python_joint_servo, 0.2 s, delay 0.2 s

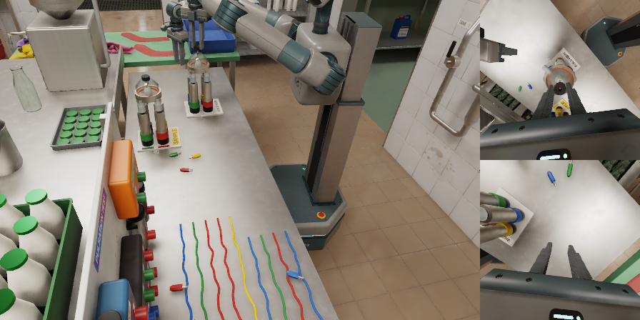R joints 105 45 -102 82 -80 90 -2, 683 -348 178, 0 0 -100, 62 -78 0, 41. L joints 119 -5 -96 67 120 -94 134, 576 -142 338, 0 0 -100, -89 46 0, 31. Torso joints 600. Base. Camera 531 1359 888, -9 -77 -64, -100 9 4
right.servo_j([1.832, 0.781, -1.780, 1.432, -1.388, 1.572, -0.038])
right.gripper.move(0.041)
left.servo_j([2.084, -0.090, -1.670, 1.175, 2.095, -1.641, 2.345])
left.gripper.move(0.031)
torso.move(0.600)
base.move(0.000, 0.000, 0.000)

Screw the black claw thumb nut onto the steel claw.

left.servo_j([2.071, -0.083, -1.675, 1.198, 2.084, -1.625, 2.356])
left.gripper.move(0.025)
